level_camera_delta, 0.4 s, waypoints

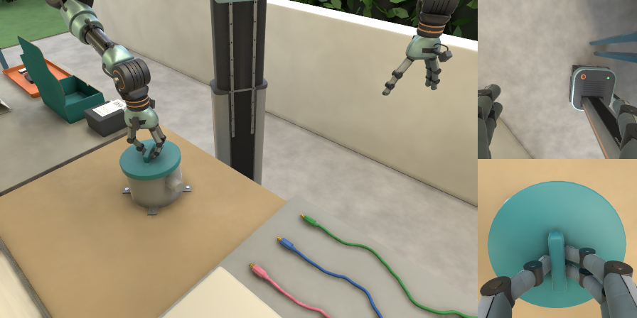R -264 595 769, 1 100 -2, 99 -1 -14, 10, tips 0 -13 145, 12 14 146, -12 14 146. L 482 444 867, 0 100 0, -96 0 -28, 126, tips 0 75 145, 12 -74 147, -12 -74 147. Base. Camera 752, 0 63 78, 100 1 0

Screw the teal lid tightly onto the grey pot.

R499501501500601499490t500521490i500484493m500483493 L500500500500500500500 B500500500
